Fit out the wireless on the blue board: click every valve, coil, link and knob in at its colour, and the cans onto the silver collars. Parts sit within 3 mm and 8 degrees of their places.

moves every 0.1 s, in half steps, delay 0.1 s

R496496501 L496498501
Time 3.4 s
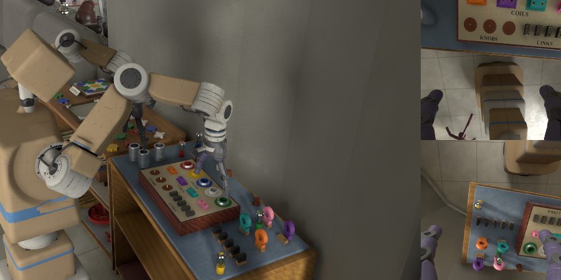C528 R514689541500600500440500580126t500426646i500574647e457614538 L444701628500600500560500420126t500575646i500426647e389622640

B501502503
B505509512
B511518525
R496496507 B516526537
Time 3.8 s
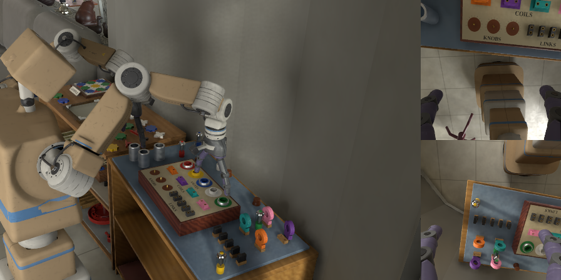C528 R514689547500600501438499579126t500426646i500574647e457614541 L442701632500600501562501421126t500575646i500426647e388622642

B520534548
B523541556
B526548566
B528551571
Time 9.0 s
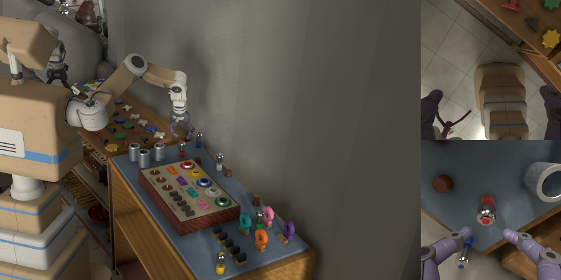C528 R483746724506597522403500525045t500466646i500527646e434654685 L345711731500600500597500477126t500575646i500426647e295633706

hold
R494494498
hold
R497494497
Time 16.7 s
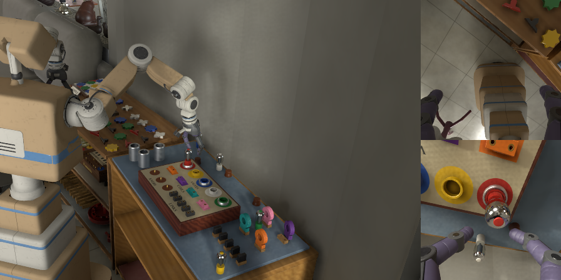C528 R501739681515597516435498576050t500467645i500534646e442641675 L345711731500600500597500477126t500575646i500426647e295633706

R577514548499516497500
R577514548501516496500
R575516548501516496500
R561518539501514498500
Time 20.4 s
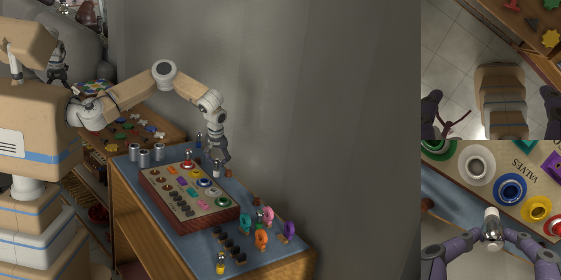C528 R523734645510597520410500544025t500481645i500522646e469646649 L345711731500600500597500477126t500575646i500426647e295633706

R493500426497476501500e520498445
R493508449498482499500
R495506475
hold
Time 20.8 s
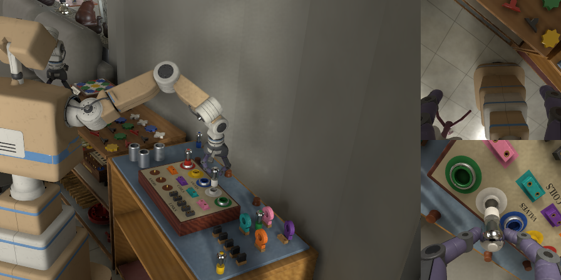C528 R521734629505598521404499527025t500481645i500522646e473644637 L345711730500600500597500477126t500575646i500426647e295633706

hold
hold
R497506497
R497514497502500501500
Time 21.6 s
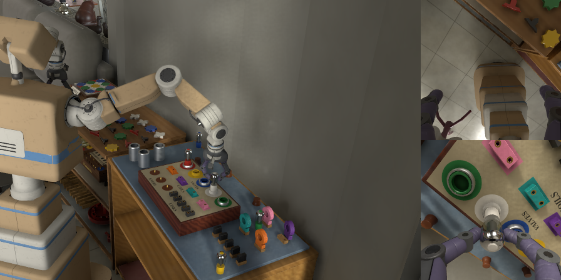C528 R521740628505598521404499526025t500481645i500522646e474647637 L345711731500600500597500477126t500575646i500426647e295633706

R496522499
R498528499
R499528497
R498526499
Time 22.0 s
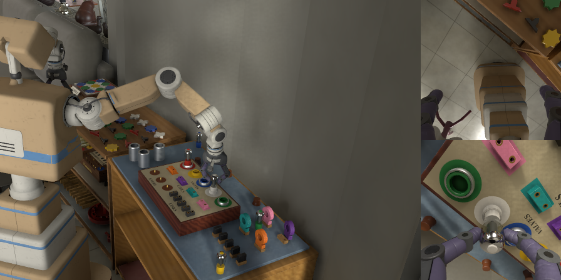C528 R521742628506597522403500526024t500481644i500522644e475649636 L345711731500600500597500477126t500575646i500426647e296633706

Ri500459479
hold
R498522499
R499510497
R497496497
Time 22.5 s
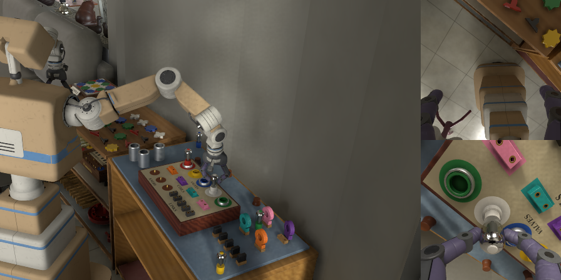C528 R521742628506597521403500526024t500481644i500522644e475649636 L345711731500600500597500477126t500575646i500426647e296633706

R497492497
R496492499
R496492499
hold
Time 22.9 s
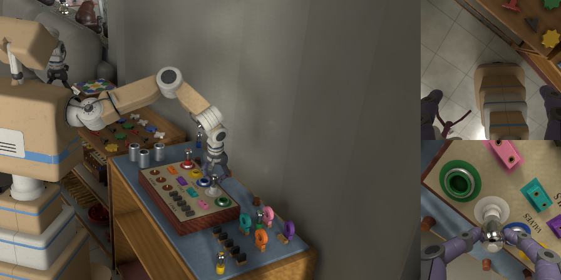C528 R521741628505598522404499526025t500481645i500522645e475648637 L345711731500600500597500477126t500575646i500426647e295633706

hold
Rt500522490i500467485
R497496497t500508498i500488497
R497494497t500499500i500501500
R499488497t500497500i500503500
R502472488496496501500t500496500i500504500
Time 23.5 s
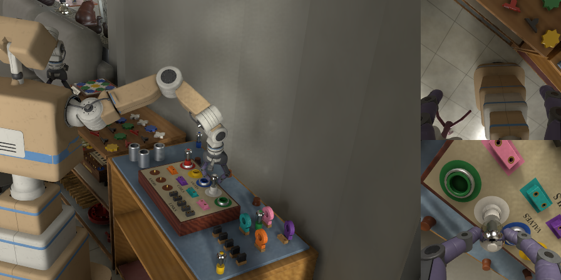C528 R521741628505598522404499526027t500479645i500523646e475648637 L345711731500600500597500477126t500575646i500426647e295633706

R504460474491490503500t500490500i500508500
R514474446482482503500i500508500
R523498417476476503500t500494501i500504501
R528512406474474502500
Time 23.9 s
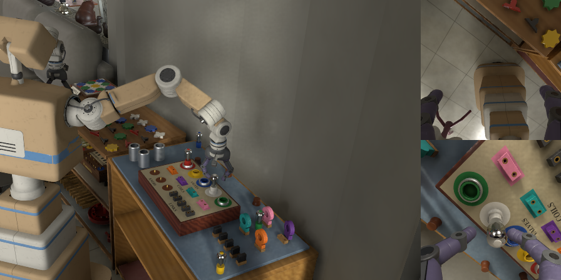C528 R523736621502599514402499519044t500471645i500531646e475647634 L345711731500600500597500477126t500575646i500426647e295633706

R527520404474474502500i500499500
R527522406473474500500t500499500
R526524407473474498500i500499500
R524524407474474496500
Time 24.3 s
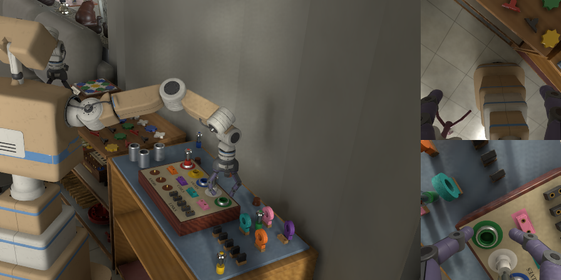C528 R530741598499600492400499497047t500468646i500532646e480659623 L345711731500600500597500477126t500575646i500426647e295633706

R525526403472474495500
R527524406473474493500
R525526405473474491500
R525526405473474491500
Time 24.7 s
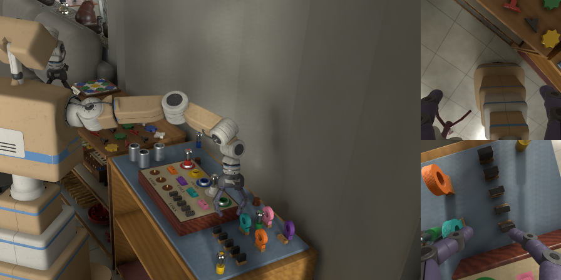C528 R535746579504597475402499480047t500468646i500532647e482666618 L345711731500600500597500477126t500575646i500426647e295633706

R525526405474474489500
R523524409475474488500
R521524416477476488500
R517522434482480490500
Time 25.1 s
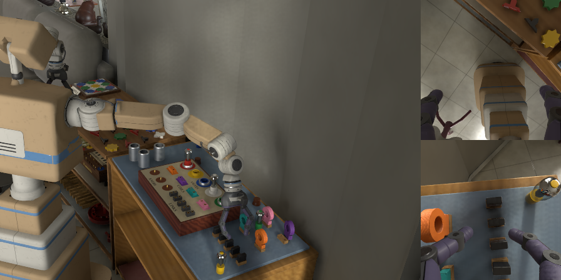C528 R541753558517590459408499461047t500468646i500532647e482675614 L345711731500600500597500477126t500575646i500426647e295633706

R510518451487484489500
R505510472
R499502491
hold
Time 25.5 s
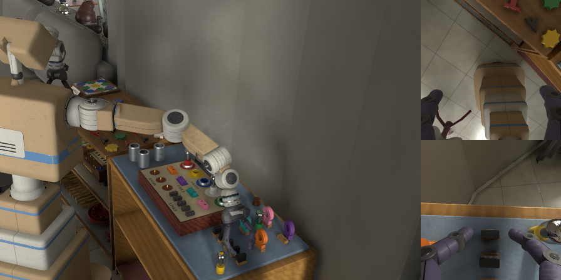C528 R544757547527584453413500451047t500468646i500532647e482679611 L345711731500600500597500477126t500575646i500426647e295633707

hold
hold
hold
R496510501t500505500i500495500
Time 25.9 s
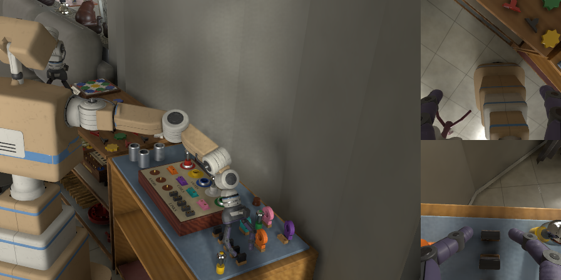C528 R544757547527584453413500451047t500468646i500532647e482679611 L345711731500600500597500477126t500575646i500426647e295633707

R496524501
R496524501t500505500i500495500
R496516501t500505500i500495500
R496506499t500505500i500495500
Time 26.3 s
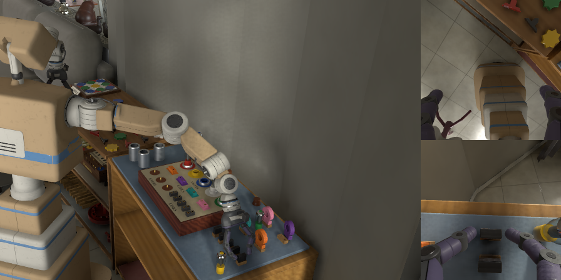C528 R544763547527584453413500451035t500474646i500526647e482680610 L345711731500600500597500477126t500575646i500426647e295633706

Rt500505500i500495500
Rt500505500i500495500
Rt500505500i500495500
Rt500505498i500491497
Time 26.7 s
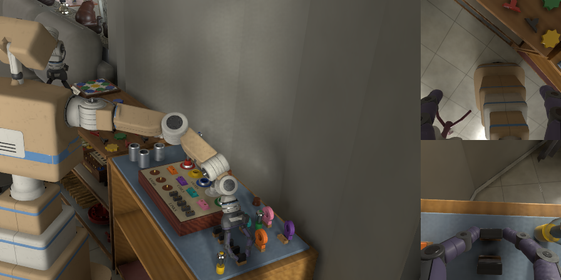C528 R544763547527584453413500451027t500479646i500522647e481680610 L345711731500600500597500477126t500575646i500426647e295633707

Rt500516493i500474489
R496494499t500527487i500461478
R496478499t500529485i500458475
R495458503t500529485
R483440513
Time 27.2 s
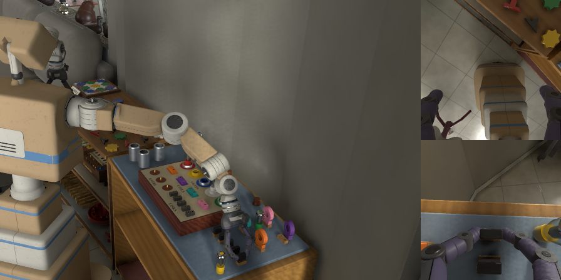C528 R544760547527584453413500451023t500480645i500520646e482679612 L345711731500600500597500477126t500575646i500426647e295633706

R467430525
R451440541
R438460555
R430474559
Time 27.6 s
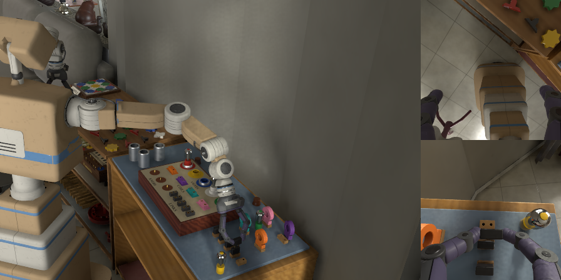C528 R538749553528584453413501451023t500481645i500520646e482676625 L345711731500600500597500477126t500575646i500426647e295633706

R427482562
R427486562
R425486562
R425488562
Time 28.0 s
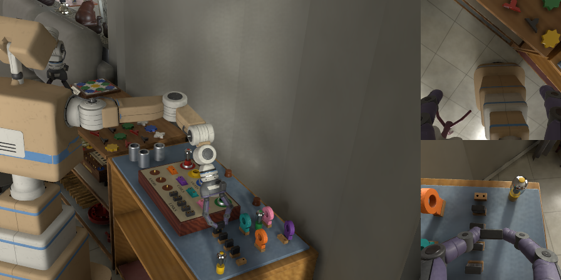C528 R523744567528584453413501450023t500481645i500520646e478674646 L345711731500600500597500477126t500575646i500426647e295633706

R425488564
R426490564
R427492562
R440496550
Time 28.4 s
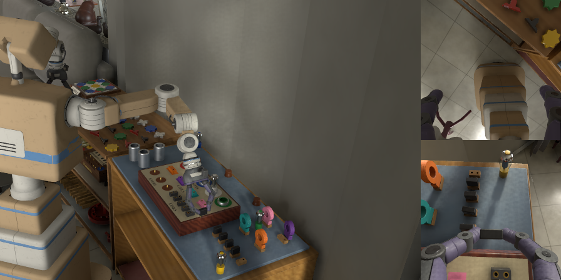C528 R507742583528584453413502451023t500481645i500520646e466673667 L345711731500600500597500477126t500575646i500426647e295633706

R453498535
R474500517
hold
hold
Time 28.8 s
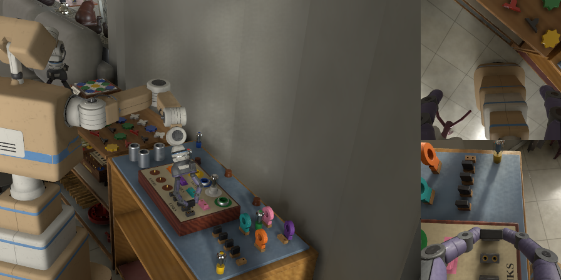C528 R499742590528584453413501451023t500481645i500520646e461673672 L345711731500600500597500477126t500575646i500426647e295633706

hold
R496506499
R496516499
R498520499
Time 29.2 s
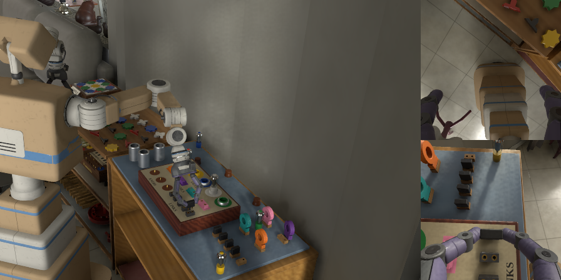C528 R499743590527584453413501451023t500481645i500520646e461673672 L345711731500600500597500477126t500575646i500426647e295633706

R499522497
R499524497
R497526497
R497522497
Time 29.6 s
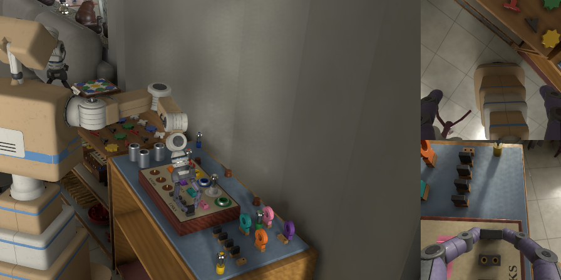C528 R499748590527584453413500451023t500481645i500520646e461678672 L345711731500600500597500477126t500575646i500426647e295633706

R497528497
R499528497
R499524497
hold
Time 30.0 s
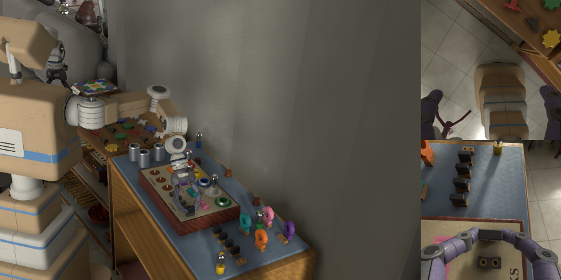C528 R499750590528583452413501451023t500480645i500519644e461680672 L345711731500600500597500477126t500575646i500426647e295633706

hold
R499522497
R499526497
hold
hold
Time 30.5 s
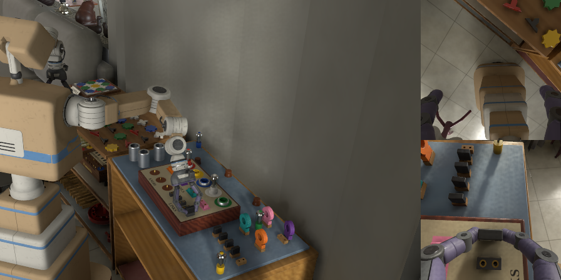C528 R499751589528583452413501451023t500479645i500519644e461681672 L345711731500600500597500477126t500575646i500426647e295633706

hold
R498506499
R497498501
R497494501
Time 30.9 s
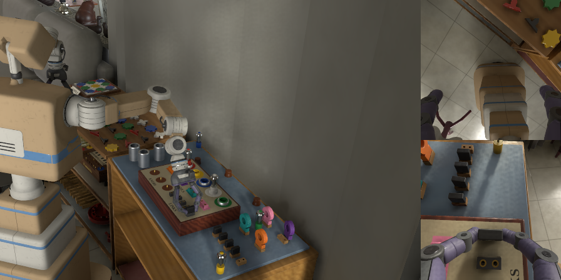C528 R499751590528584453413501451023t500479645i500519644e461680671 L345711731500600500597500477126t500575646i500426647e295633706

R497492501
hold
hold
R496496499t500516494i500478491
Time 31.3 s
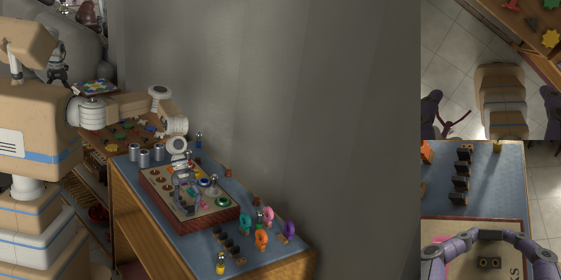C528 R499750590527584453413500451023t500479645i500519645e461679672 L345711731500600500597500477126t500575646i500426647e295633706

R496498499t500501500i500499500
R498494499t500498500i500502500
R501490498t500496500i500504500
R512482489502500501500t500492500i500509501
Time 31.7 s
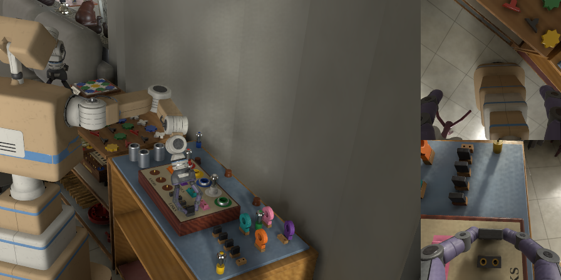C528 R499750590527584453413500451028t500477646i500522645e461679672 L345711731500600500597500477126t500575646i500426647e295633706

R527478475504500501500t500492500i500510501
R548490455507500504500i500510501e551478441
R563504441507500504500i500505500e560486421
R572510435508500502500i500501500
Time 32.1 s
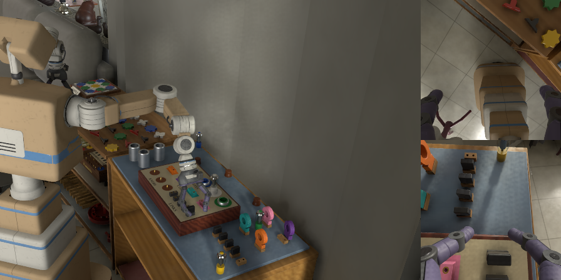C528 R509748581524587456413500451047t500469645i500533646e471675659 L345711731500600500597500477126t500575646i500426647e295633706

R574512436508500502500
R571514437508500502500
R571516437508498502500
R573516438508498502500
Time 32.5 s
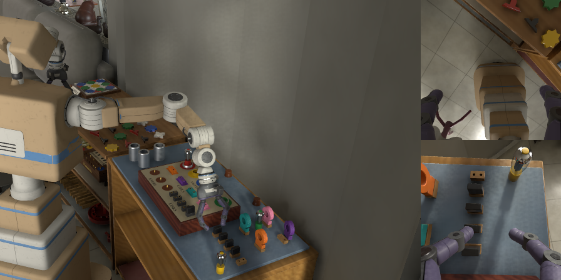C528 R525752568521590461413499451047t500468645i500532646e480675638 L345711731500600500597500477126t500575646i500426647e295633706

R572516439508500502500
R558518450508500502500
R541514463
R523506480
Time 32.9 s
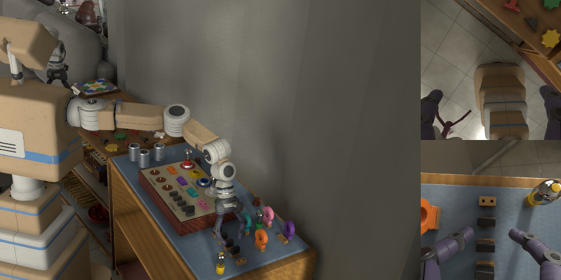C528 R538757557518592466413499451047t500468645i500532646e482676612 L345711730500600500597500477126t500575646i500426647e295633706

hold
hold
hold
R497510497t500504500i500495500
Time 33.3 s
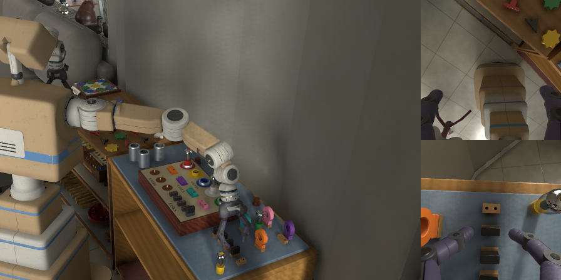C528 R539757556519592465413500451047t500468645i500532646e482677610 L345711731500600500597500477126t500575646i500426647e295633707

R499524497502502501500
R498526499
R496518499501502498500t500504500i500496500
R496506501i500496500
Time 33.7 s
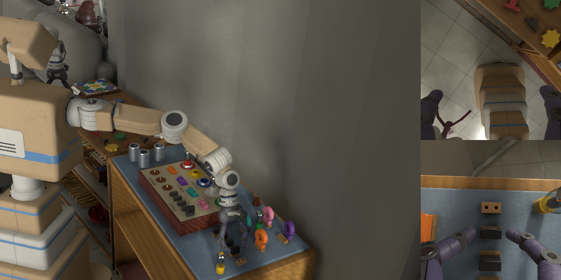C528 R539762556518592466412500452038t500472645i500527646e481678608 L345711730500600500597500477126t500575646i500426647e295633706

Rt500504500i500496500
Rt500504500i500496500
Rt500503501i500496501
Rt500504501i500496501
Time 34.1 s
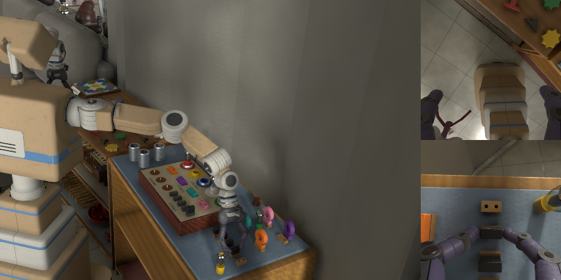C528 R539763556519592466412500452029t500477645i500523646e481678609 L345711731500600500597500477126t500575646i500426647e295633707

Rt500499500i500499500
Rt500511496i500483494
Rt500522490i500467484
R496494499t500530485i500459475
R496478499i500460476
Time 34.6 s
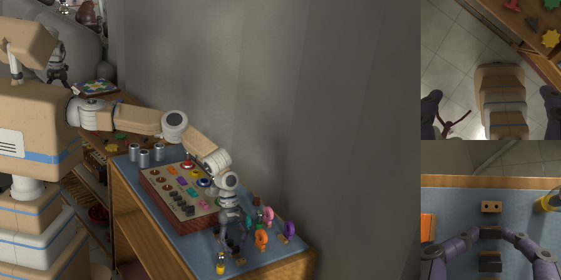C528 R539763556519592466412500452024t500479645i500520646e481678609 L345711731500600500597500477126t500575646i500426647e295633706

R496458501t500530485i500459476
R484438510
R469426524498500499500
R453434541496500499500
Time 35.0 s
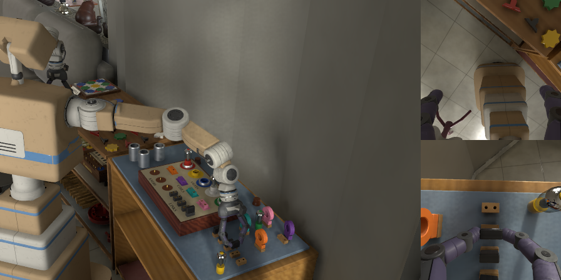C528 R538755557519592466412501452023t500480645i500520646e482676613 L345711730500600500597500477126t500575646i500426647e295633706

R439446558497500497500
R430458566
R426466566498500499500
R425470568
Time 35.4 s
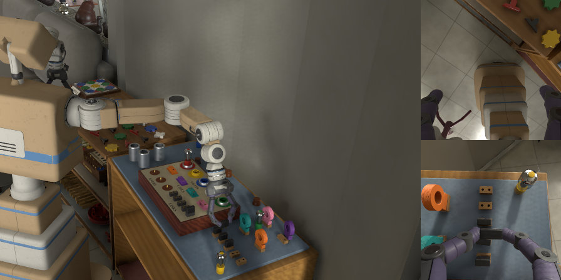C528 R527743569522591464412502452023t500480645i500520646e480673637 L345711731500600500597500477126t500575646i500426647e295633706

R426470566497500501500
R425472568497500501500
R423474569498500499500e444476589
R423478569498500499500e436472586
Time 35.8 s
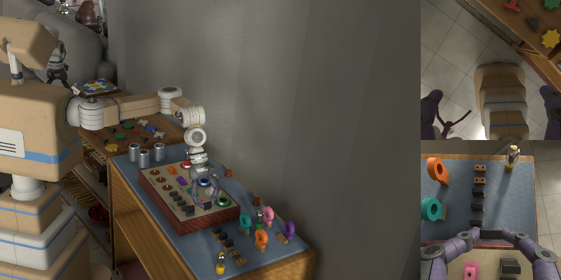C528 R510736586524589462413503451023t500480645i500520646e469671662 L345711731500600500597500477126t500575646i500426647e295633706

R421486569497500501500
R424502566497500501500
R435522557497500501500
R453536540
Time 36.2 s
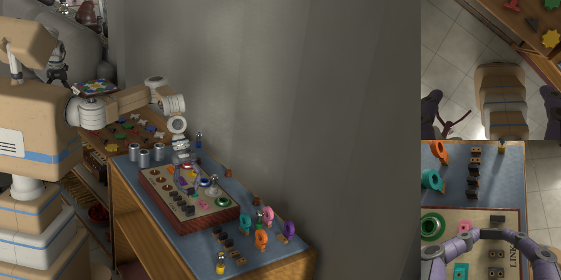C528 R496734599526588461413504451023t500480645i500520646e458670674 L345711731500600500597500477126t500575646i500426647e295633706

R473538519
R488524505500502500500
hold
hold
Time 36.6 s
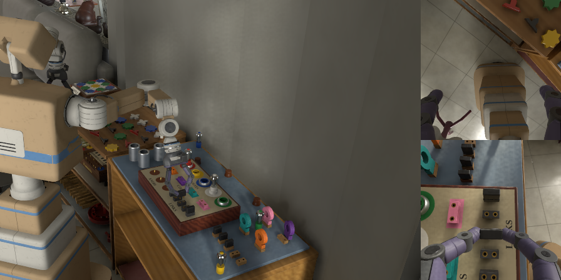C528 R490742605526588460413503451023t500480645i500520646e450678681 L345711731500600500597500477126t500575646i500426647e295633706

hold
R499506497
R499516497
R499520497
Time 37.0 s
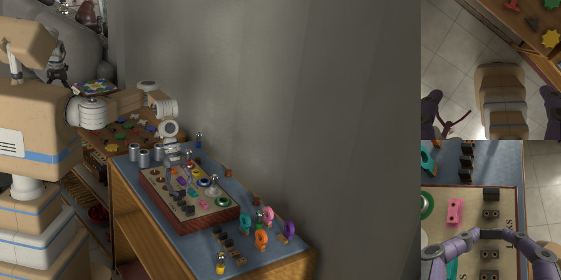C528 R490743605525588460413503451023t500480645i500520646e450679680 L345711731500600500597500477126t500575646i500426647e295633706

R499522497
R499524497
R496530499
R499538497
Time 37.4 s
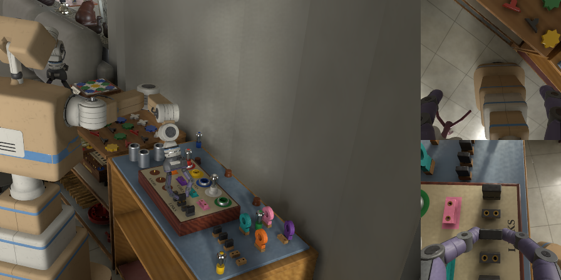C528 R490746605526587459413503451023t500480645i500519645e450682680 L345711731500600500597500477126t500575646i500426647e295633706

R502528494
R497516501
hold
hold
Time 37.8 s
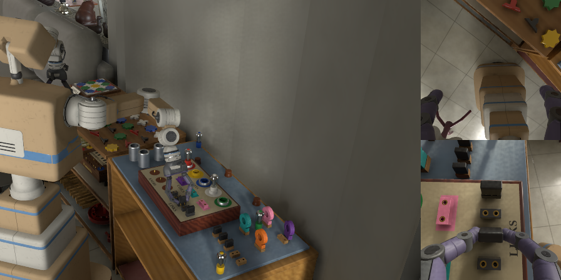C528 R491750604526587459413503451023t500480645i500519645e450685680 L345711731500600500597500477126t500575646i500426647e296633706

hold
R495506503
R494496504
R497494503
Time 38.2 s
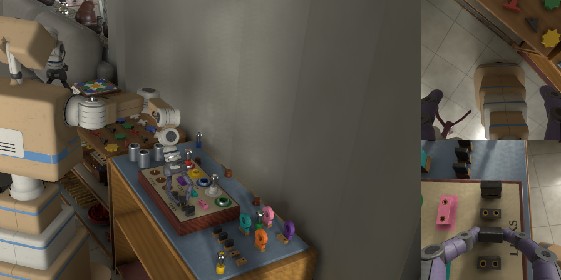C528 R490750604526588459413503451023t500480645i500519645e450685680 L345711731500600500597500477126t500575646i500426647e296633706

R497494503
R495494503
hold
hold
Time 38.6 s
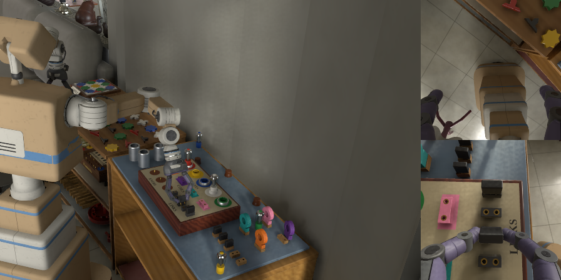C528 R490749605525588459413503451023t500480645i500520646e450684680 L345711731500600500597500477126t500575646i500426647e295633706

hold
R497494501
hold
hold
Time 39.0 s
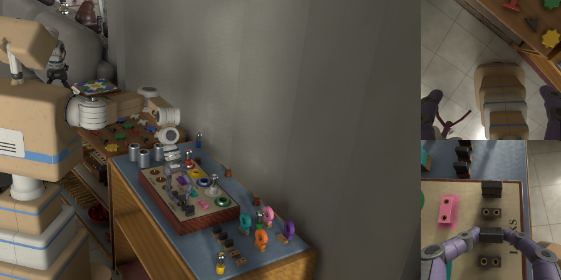C528 R490749605525588460413503451023t500480645i500520646e450684680 L345711731500600500597500477126t500575646i500426647e295633706

R496496499
hold
hold
R498478499
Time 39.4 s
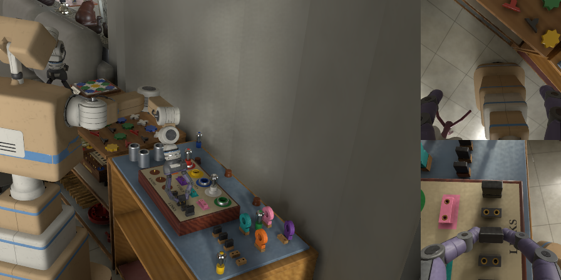C528 R490749605525588460413503451023t500480645i500520646e450684680 L345711731500600500597500477126t500575646i500426647e295633706

R498464499
R497472497
hold
hold
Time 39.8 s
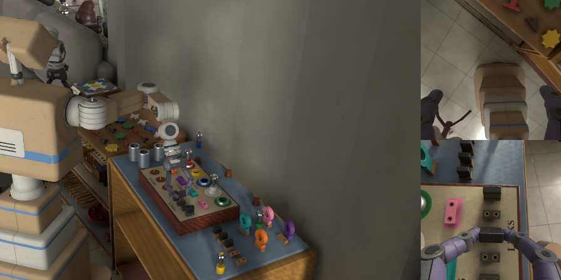C528 R490744605525588460413503451023t500480645i500520646e450680680 L345711731500600500597500477126t500575646i500426647e295633706

hold
R498492499508502502500
R498488499516502503500
R498490499518500502500
R497498501518500502500e532452473 Le504504499
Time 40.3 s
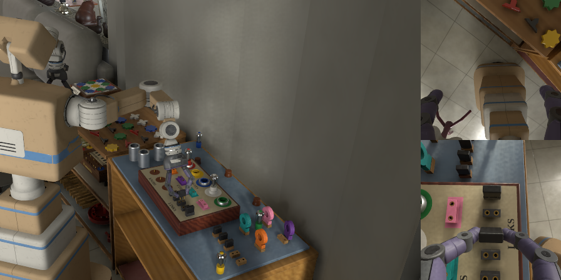C528 R490743605524591466412505453023t500480645i500520646e456674676 L345711731500600500597500477126t500575646i500426647e295633706

R497502501520502504500e531444468
R498504499520502504500
R499506497518500502500e531470464
R499506497516500501500e526470466
